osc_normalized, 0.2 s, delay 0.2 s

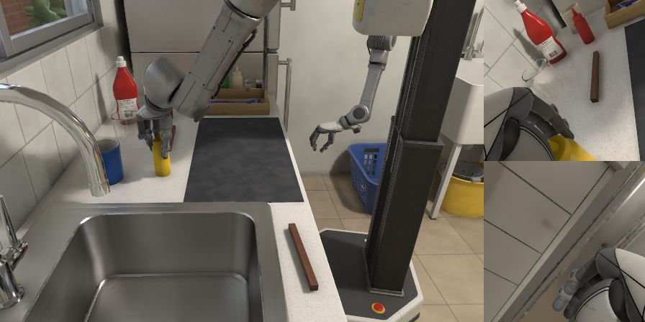R 179 -300 663, 26 0 -97, 97 1 26, 15, tips 16 35 135, 25 66 135, 7 66 135, -11 66 131. L 605 441 982, 0 0 -100, -73 69 0, 39, tips 14 -22 134, 26 -77 135, 7 -77 135, -11 -43 71. Base. Camera 252 1232 1400, 16 -87 -47, -98 -18 0

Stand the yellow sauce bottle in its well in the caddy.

[0.000, 0.000, 0.000, 0.000, 0.000, 0.000, 0.71, 0.000, 0.000, 0.000, 0.000, 0.000, 0.000, 0.000, 0.000, 0.000, 0.000, 0.000, 0.000, 0.000, 0.000, 0.000, 0.000, 0.000, 0.000, 0.61, 0.000, -0.064, -0.014, -0.006, 0.023, -0.008, 0.000, 0.033, -0.011, 0.000, 0.000, -0.013, 0.000, 0.000, 0.000]
